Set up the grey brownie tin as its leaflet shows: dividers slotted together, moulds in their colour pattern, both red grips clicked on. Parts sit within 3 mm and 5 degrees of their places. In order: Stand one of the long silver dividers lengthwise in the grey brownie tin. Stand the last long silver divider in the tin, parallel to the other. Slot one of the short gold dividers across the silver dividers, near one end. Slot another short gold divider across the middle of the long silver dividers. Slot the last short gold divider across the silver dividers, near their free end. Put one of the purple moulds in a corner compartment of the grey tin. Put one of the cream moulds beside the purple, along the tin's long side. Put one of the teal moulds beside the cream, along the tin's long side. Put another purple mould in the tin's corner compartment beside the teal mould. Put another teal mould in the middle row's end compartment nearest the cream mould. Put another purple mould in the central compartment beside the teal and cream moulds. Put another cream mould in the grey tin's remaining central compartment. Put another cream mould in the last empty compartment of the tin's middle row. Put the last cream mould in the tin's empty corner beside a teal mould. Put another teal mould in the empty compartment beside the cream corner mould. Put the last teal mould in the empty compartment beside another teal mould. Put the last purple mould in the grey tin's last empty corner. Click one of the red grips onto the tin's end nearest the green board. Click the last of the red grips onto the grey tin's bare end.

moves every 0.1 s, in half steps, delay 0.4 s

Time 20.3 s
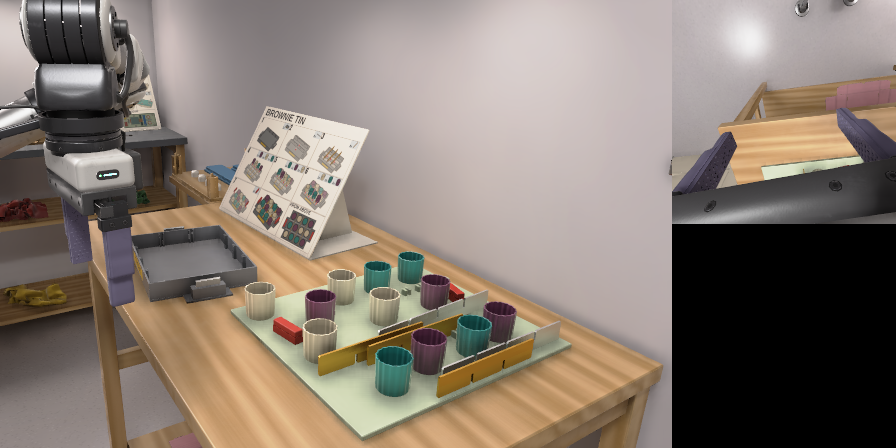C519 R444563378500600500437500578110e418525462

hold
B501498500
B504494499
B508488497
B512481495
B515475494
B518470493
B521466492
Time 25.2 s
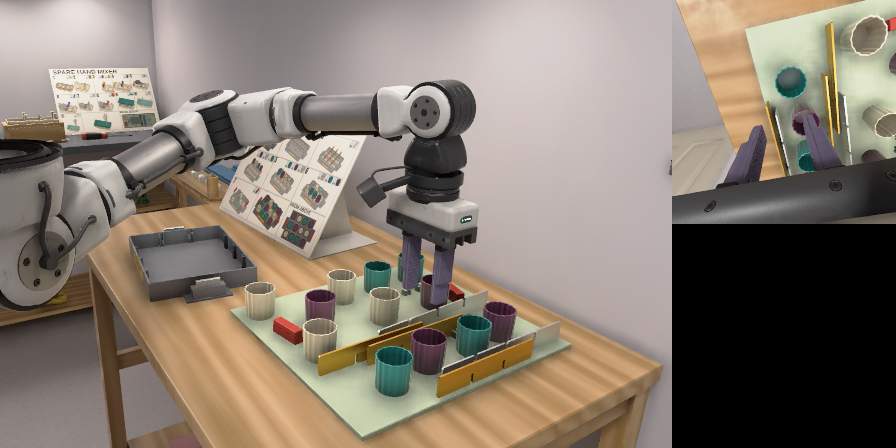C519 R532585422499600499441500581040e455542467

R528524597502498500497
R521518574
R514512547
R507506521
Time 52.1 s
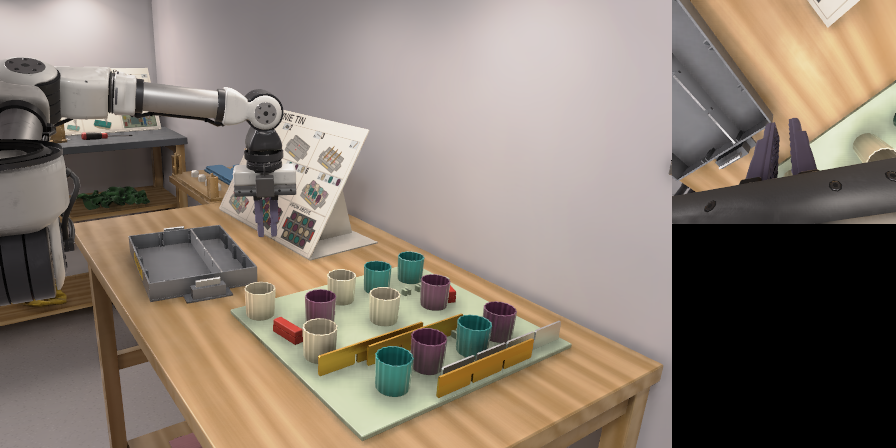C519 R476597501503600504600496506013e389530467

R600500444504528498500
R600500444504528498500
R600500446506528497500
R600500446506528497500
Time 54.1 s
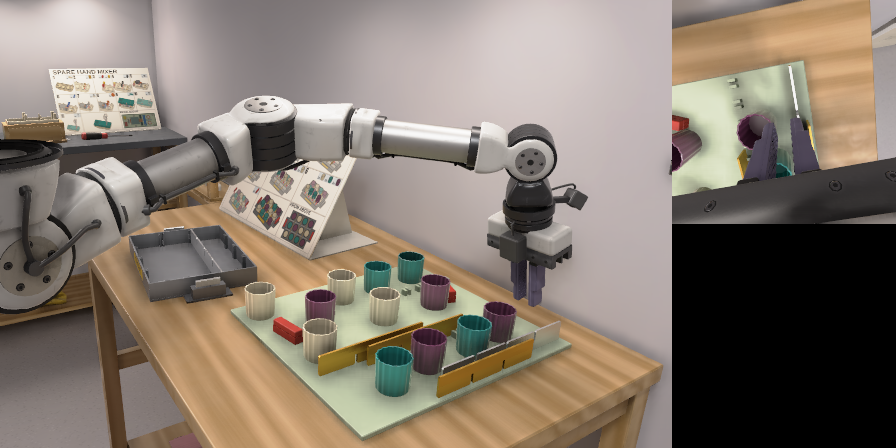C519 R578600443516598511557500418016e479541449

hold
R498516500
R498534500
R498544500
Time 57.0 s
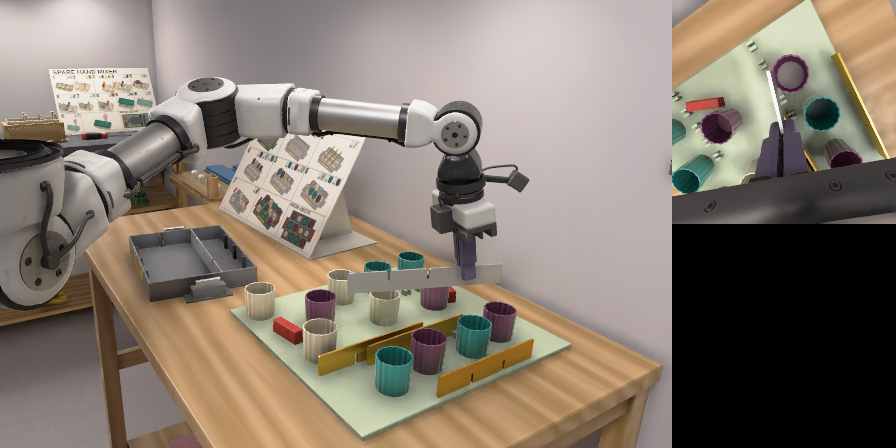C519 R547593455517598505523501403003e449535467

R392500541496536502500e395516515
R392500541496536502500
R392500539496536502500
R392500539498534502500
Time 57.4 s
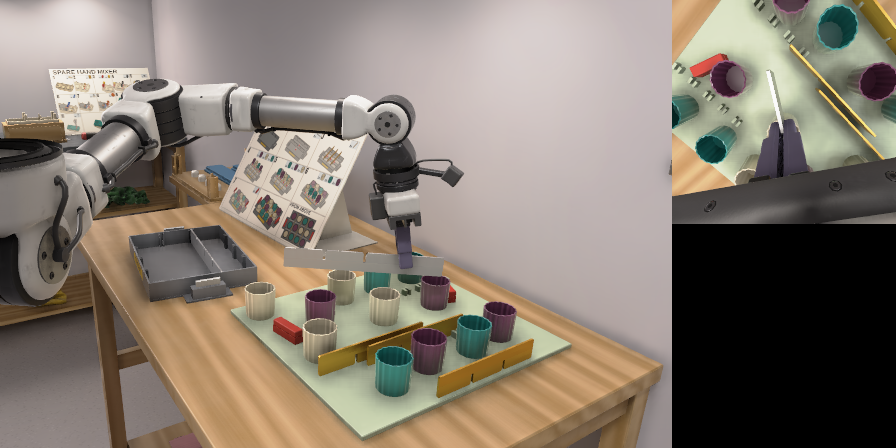C519 R525593463516599500497500400002e426538474

R392498539498534500500
R392498541496536500500
R394498541496536498500
R394500539498534498500
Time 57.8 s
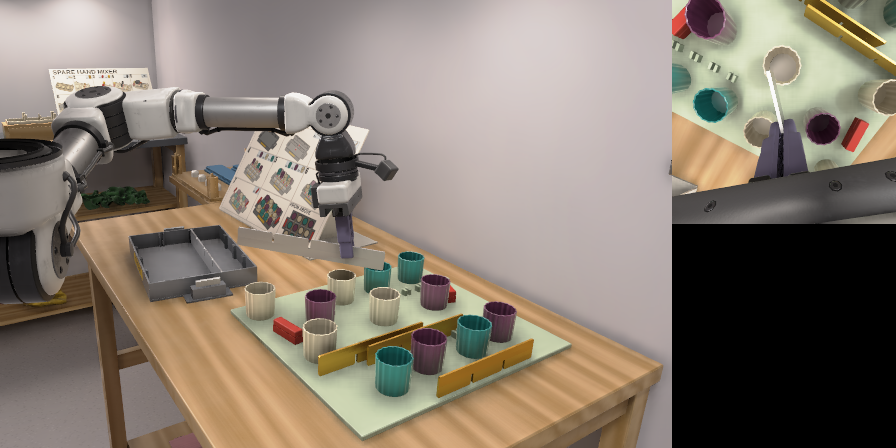C519 R502592471514599494472498404002e404541474

R392498539498534498500
R392498539498536498500
R394498541496536498500
R394498541496534498500
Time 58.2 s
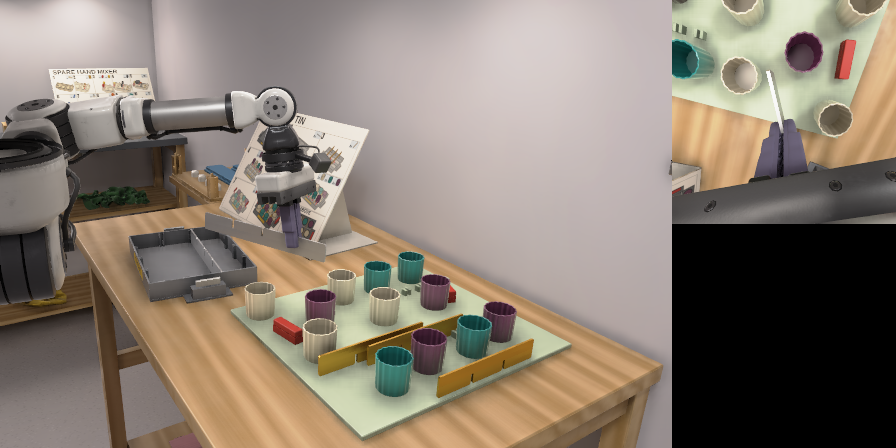C519 R479592480514598489448498415002e383547470

R394500541498534496500
R396504539498534496500e445494460
R400510538498532496500e453490463
R413526533498528496500e462506470
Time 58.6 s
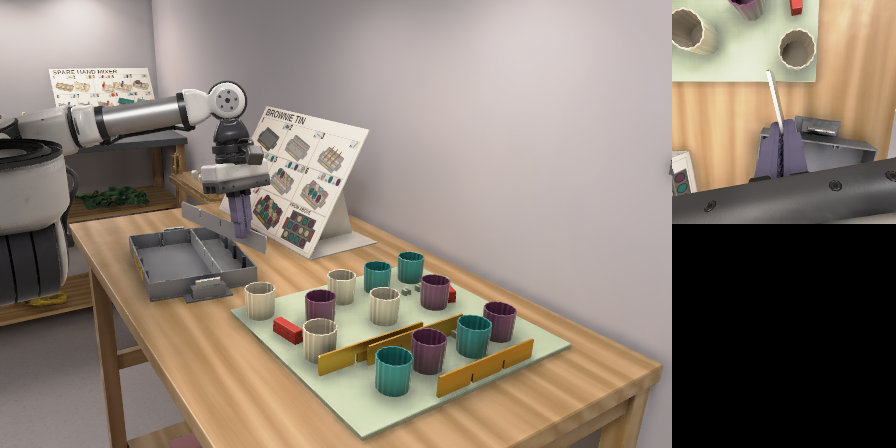C519 R456592488512598483428497431002e368552463

R431544527500522496500e471502475
R458550515500514500500e482500484
R481544506500506500500e491508493
R496526502e498506498
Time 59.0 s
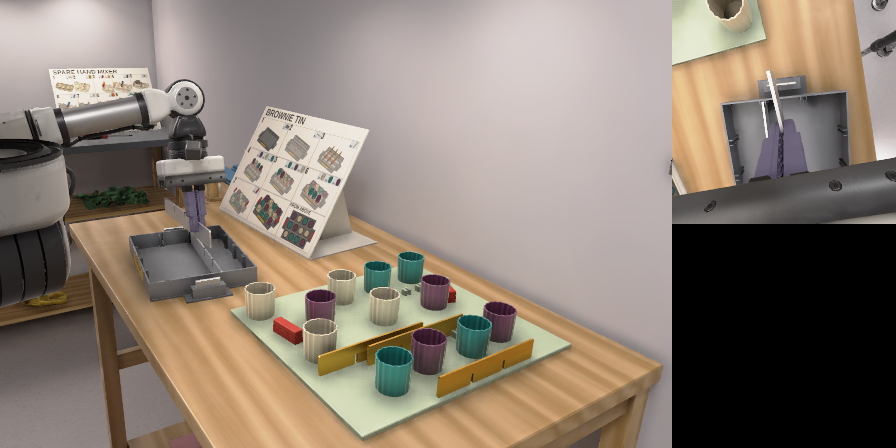C519 R435594496512597478414499450002e358553455

R500510500e500504500
hold
hold
hold
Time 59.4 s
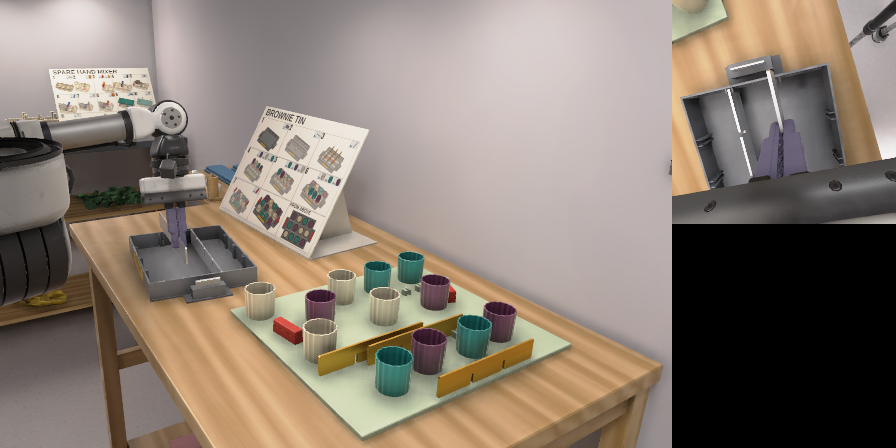C519 R429603498511597477410500456002e355554453

hold
R500504500
R498508500502500500500
R498512502
R500512500
R500512500
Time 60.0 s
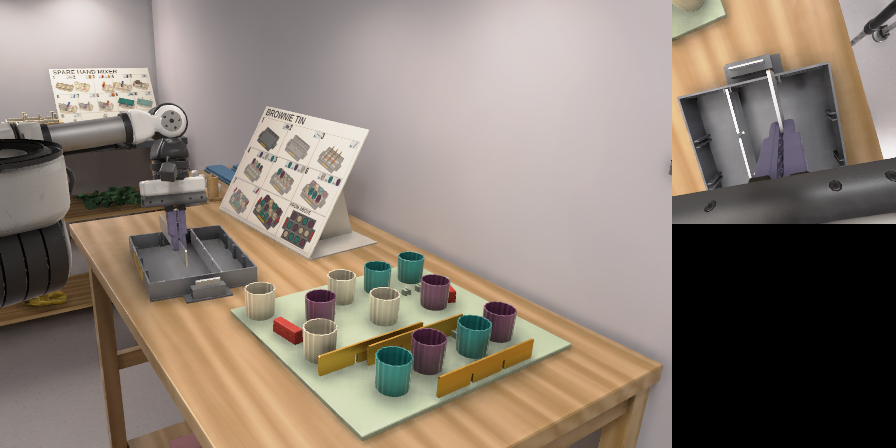C519 R429603498511597477411500455002e355555453

R500510500
R498508502
R498506504
R498504504
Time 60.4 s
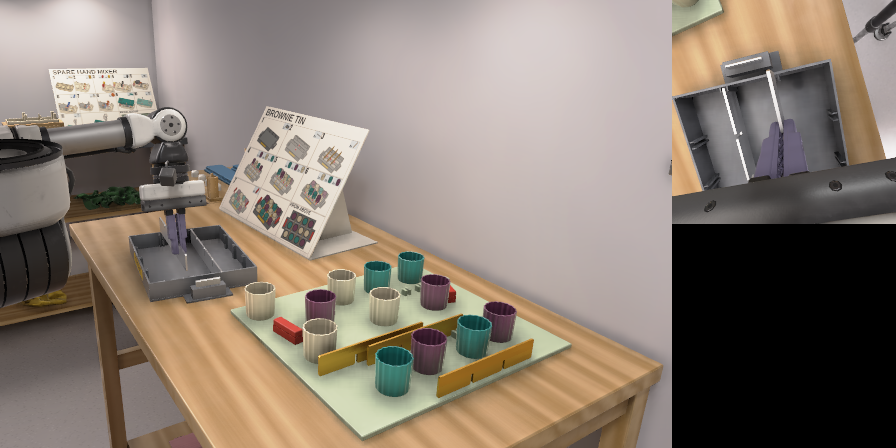C519 R429606498511597478410500455002e355556453

R500506502502500502500
R500510500
R500512498502500502500
R500512498504500502500
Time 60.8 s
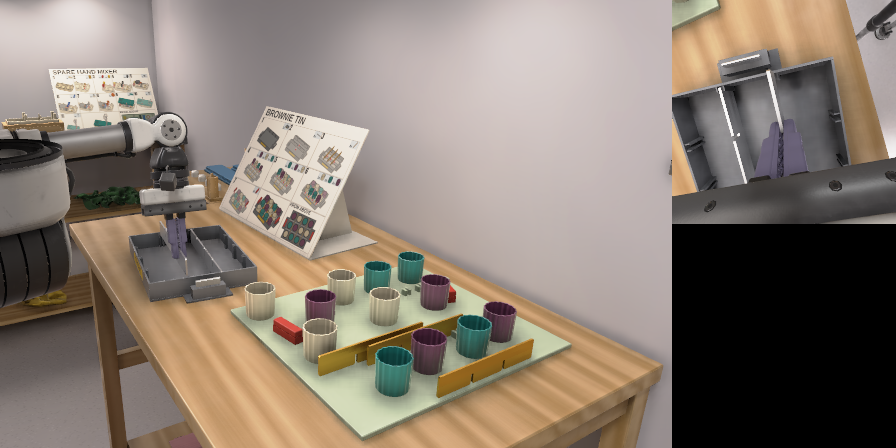C519 R429608499511597478411500455002e355557453

R500512500
R500512500502500502500
R500512498
R500510498502500500500
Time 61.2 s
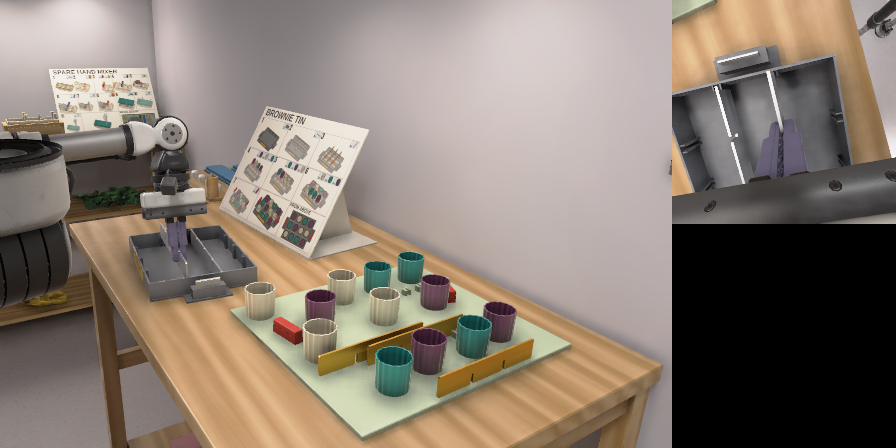C519 R429610499510597479411500455002e354557453

R500510500
R500512500
R500512500
R500512500
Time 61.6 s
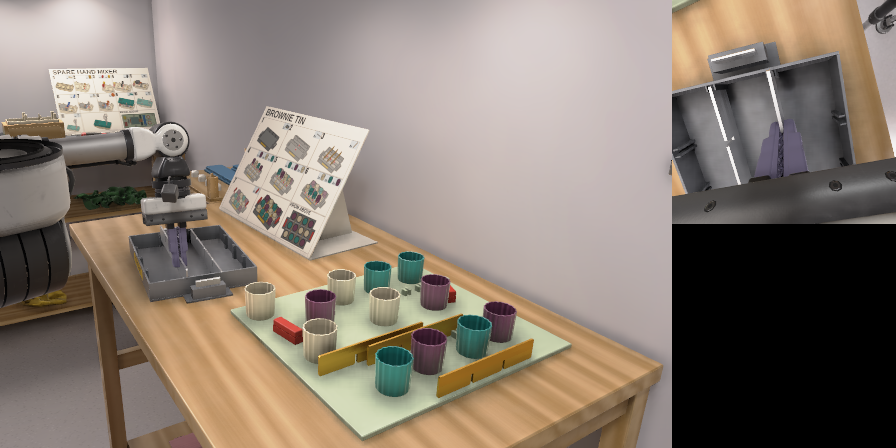C519 R429612499509598481411500455002e354558453

R500512500
R500512500
R500510500
R500500500500500500500
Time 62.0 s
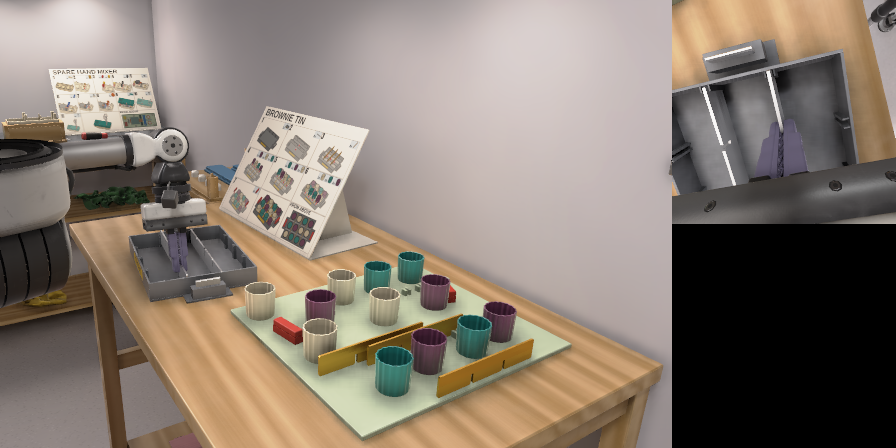C519 R429615499510598481411500455002e354560452

hold
hold
hold
hold
